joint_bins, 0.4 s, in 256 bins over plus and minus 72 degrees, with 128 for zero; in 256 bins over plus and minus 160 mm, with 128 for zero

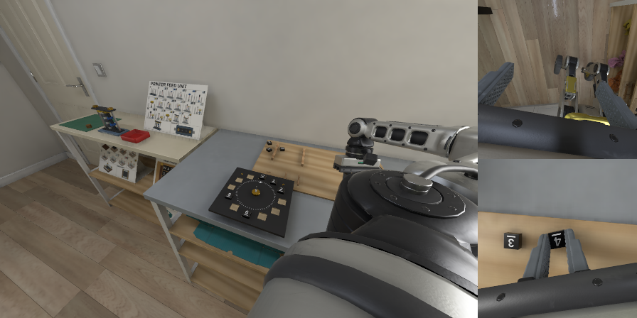R joints 83 126 -99 92 100 -95 18, 69 -593 34, -21 27 -94, 80 60 0, 21. L joints 136 58 -101 103 121 -112 49, 360 279 317, 0 0 -100, 0 -100 0, 110. Torso joints 373. Base. Head -49 34. Camera 98 -67 425, 54 -62 -57, -75 -66 0

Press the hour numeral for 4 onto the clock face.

128 131 139 155 135 124 162 0 128 128 128 128 128 128 128 255 128 128 128 128 128 128
